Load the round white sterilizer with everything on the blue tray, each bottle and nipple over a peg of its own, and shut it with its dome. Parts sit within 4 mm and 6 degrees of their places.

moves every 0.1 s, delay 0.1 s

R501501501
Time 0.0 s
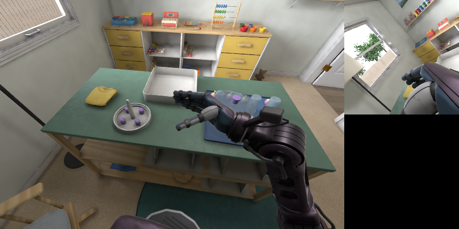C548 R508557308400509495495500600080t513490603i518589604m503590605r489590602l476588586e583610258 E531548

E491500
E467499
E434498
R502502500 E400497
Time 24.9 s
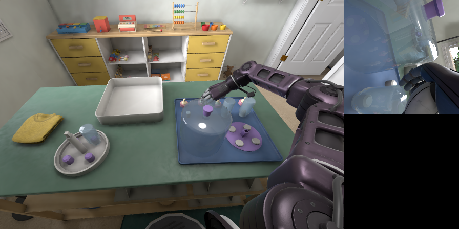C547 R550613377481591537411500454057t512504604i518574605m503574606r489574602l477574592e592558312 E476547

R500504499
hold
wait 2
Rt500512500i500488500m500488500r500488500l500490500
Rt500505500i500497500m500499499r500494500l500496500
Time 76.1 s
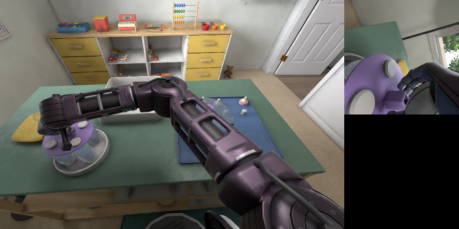C547 R411599324491587548401498486045t513511604i518569605m503568606r489565602l476567592e502560323 E476547

Rm500501500l501504500
Rl500503500
R501494499
R501483499
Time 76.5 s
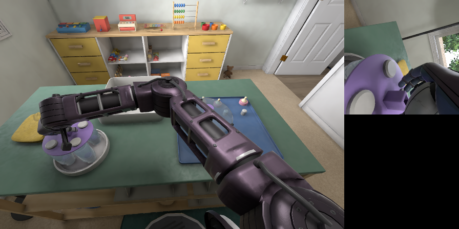C547 R411599324491587548401498486050t513508604i518571605m503571605r489571602l477573592e502560323 E476547

R510475503
R525474510499500500500
R539481520
R546491528
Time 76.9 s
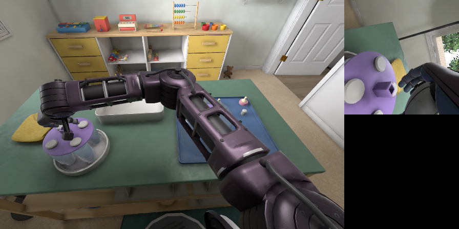C547 R418589327491588547401497485050t513508604i518571605m503571605r489571602l477573592e507556326 E476547

R546500533
R544504536499501499500
R542506538
R542507539499500499500e542498505
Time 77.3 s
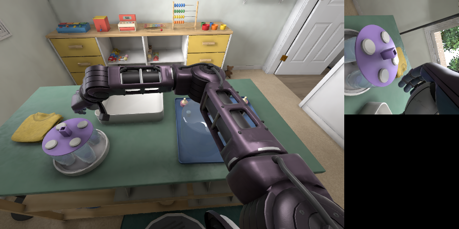C547 R436589341491588547401498486050t513508604i518571605m503571605r489571602l477573592e526556331 E476547

R541507540499500499500e540497502
R539507540e534499500
R539508540
R539508541499500499500
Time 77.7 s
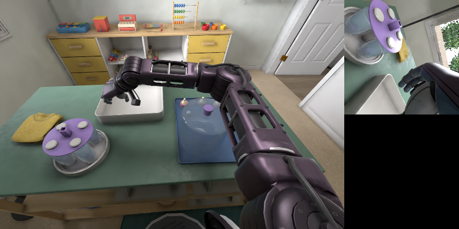C547 R452592358492589546401498486050t513508604i518571605m503571605r489571602l477573592e542557333 E476547

R540509541
R540510540499501499500
R541511538
R541511537
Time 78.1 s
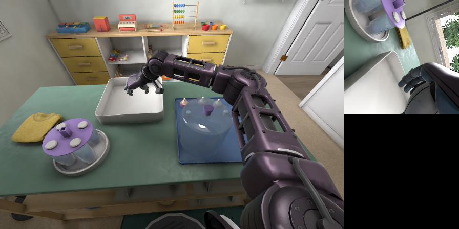C547 R469596375493590544401499487050t513508604i518571605m503571605r489571602l477573592e553560331 E476547

R542512536500500499500
R543513534499500499500e510502497
R545515531
R547515528
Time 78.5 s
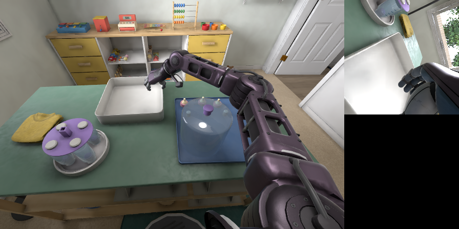C547 R487601390493590543401499487050t513508604i518571605m503571605r489571602l477573592e558563330 E476547

R548519522500500499500
R549521516
R548525507
R546528499499501499500
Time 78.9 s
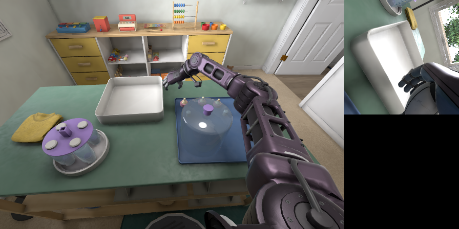C547 R507609399494590542401499486050t513508604i518571605m503571605r489571602l477573592e562567328 E476547

R536528494
R523525492
R511518494
R504509496
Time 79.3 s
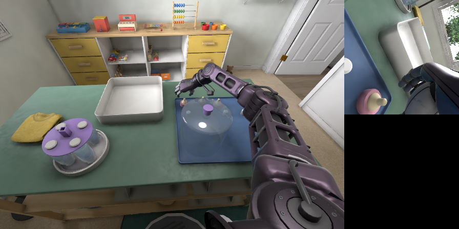C547 R520619398495591542401500487050t513508604i518571605m503571605r489571602l477573592e569572325 E476547

hold
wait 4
R499500500
Re500494501
R499500499
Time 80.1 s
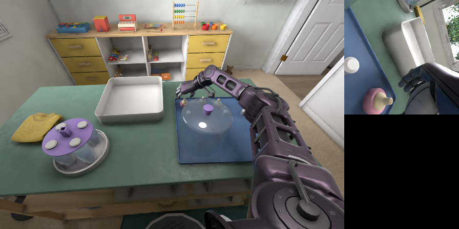C547 R521620397495591542401500487050t513508604i518571605m503571605r489571602l477573592e570573324 E476547

hold
hold
hold
R499513499
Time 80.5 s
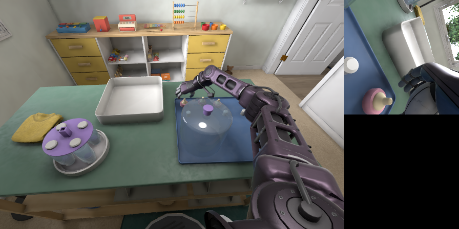C547 R520621397495591542401500487050t513508604i518571605m503571605r489571602l477573592e570573324 E476547

R499525499
R499530499
R500525500
R500516499
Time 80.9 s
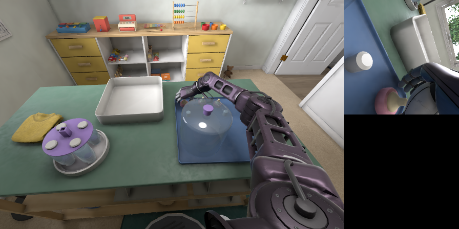C547 R520630397495591541401500487050t513508604i518571605m503571605r489571602l477573592e568577324 E476547

hold
hold
hold
Rt500506500i500490500m500489500r500490500l500489500
hold
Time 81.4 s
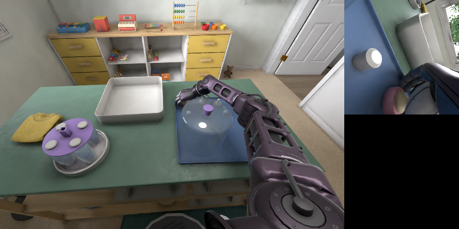C547 R520632397495591542401500487050t513508604i518571605m503571605r489571602l477573592e567579324 E476547

Ri500495500m500495500r500495500
Rt500503500r500495500l500496499
Rt500510499i500497499m500499499
Rt501515498i500494499m501496498
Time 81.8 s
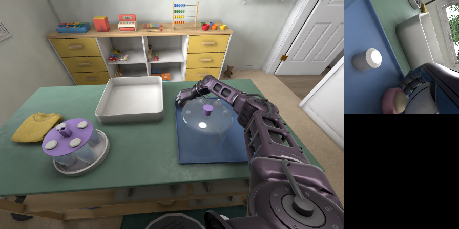C547 R520632397495591542401500487042t513510604i518564605m503564606r489562602l477562592e567579324 E476547

Rt501516498i499492499m501495499
R499499499t501513499m500494499r500499500l500499500
R499495499t501510499i499493499
R500490499i500493499
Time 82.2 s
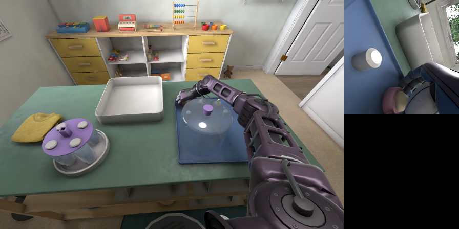C547 R520632397495591542401500487039t513513604i518564605m503565606r489559602l477560591e567579324 E476547

R501481500500499500500
R503468501500498500500t500511499i500494499m501495499
R503458500500497500500
R499450495500496500500e511473501
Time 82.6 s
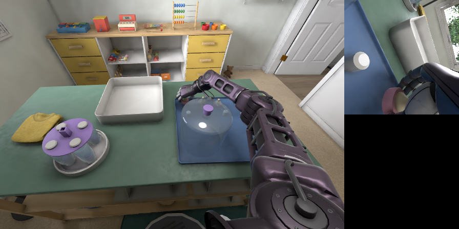C547 R521624398494591542401500486039t513512605i518564605m503564606r489558602l477559591e569575324 E476547

R489455486500495500500
R475465475500494500500
R464478468500493500500t501514498i500493499
R458484465500493500500t501515498i500492499m500494499
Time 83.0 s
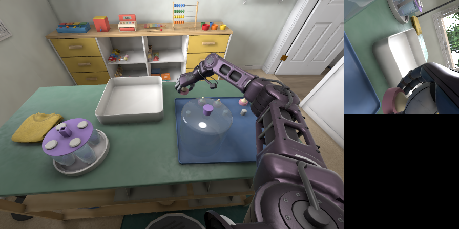C547 R517606393491591541402500479040t513512605i518564605m503564606r489558602l477559591e573567324 E476547

R456488464500493500500t501516498
R457490464500493501500i499492499e496493503
R456491464499492501500t500513498i499493499e491494505
R456492464499492500500t500511498m500494498e488494506
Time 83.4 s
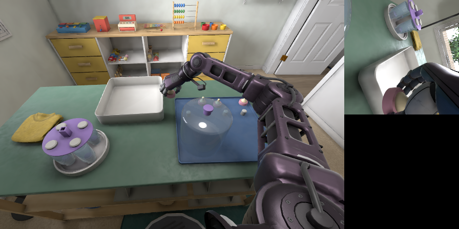C547 R500600378488590541405501470039t513512605i518564605m503564606r489558602l477559591e574565324 E476547

R456493464500492500500t500510498i500494499e482495509
R456494464500492500500e482494508
R455494464500491501500t501511499m500496499
R455495464500491501500t501512499
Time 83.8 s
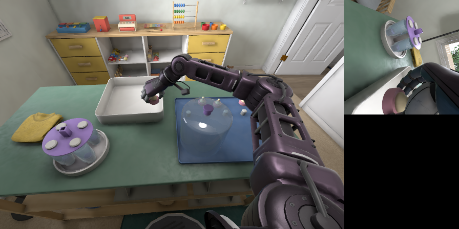C547 R482597364483591539409500459039t513511604i518564605m503564605r489558602l477559591e567563327 E476547

R456495465500492500500
R455495464500492500500
R456495464500492500500
R455496464500493500500e463494506
